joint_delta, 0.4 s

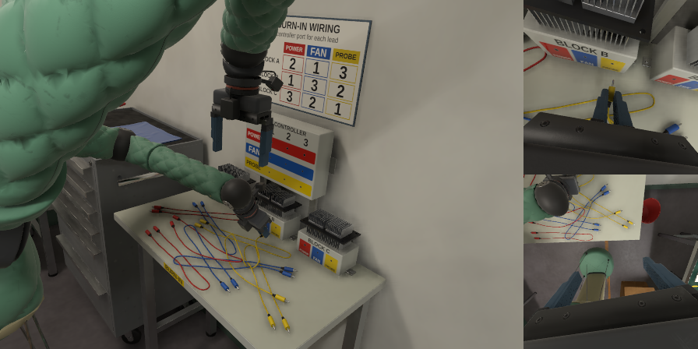R joints -18 136 34 132 128 -67 44, 530 -233 1220, 0 0 -100, 20 -98 0, 110. L joints 69 24 -88 105 -145 84 -96, 792 -56 846, 57 1 -82, 2 -100 0, 11. Torso joints 678. Base. Camera 69 -782 1476, 64 66 -39, 74 -67 6

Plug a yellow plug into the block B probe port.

L500500500499501500499489 B500500500
